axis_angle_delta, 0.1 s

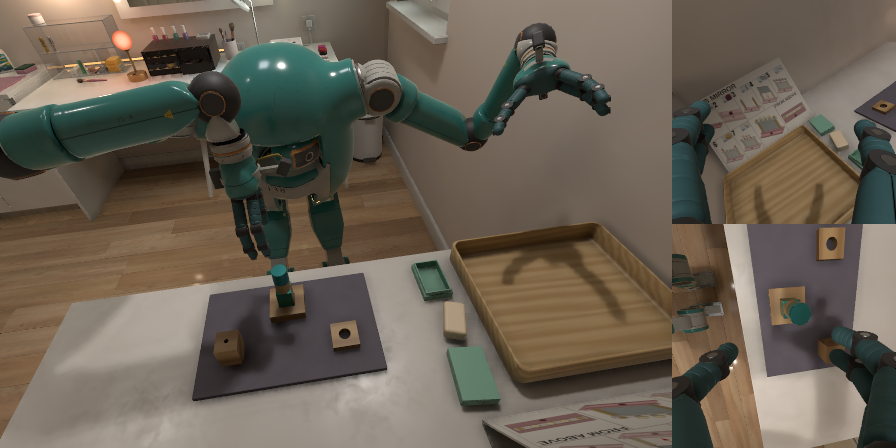R 416 -70 191, 17 7 -98, 98 -7 16, 85, tips 0 -52 145, 12 51 147, -12 51 147. L 407 437 333, 88 -41 -22, -47 -79 -40, 126, tips 0 75 145, 12 -74 147, -12 -74 147. Base. Camera 880 5 604, -74 10 -67, 18 98 -6

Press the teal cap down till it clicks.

right position: -2.0 -1.0 4.5; rotation: 0.45 -0.90 0.00 6.3; gripper: 8.6; thumb: 0.0 0.0 0.0; index: 0.0 0.0 0.0; middle: 0.0 0.0 0.0
left position: 0.0 0.0 0.0
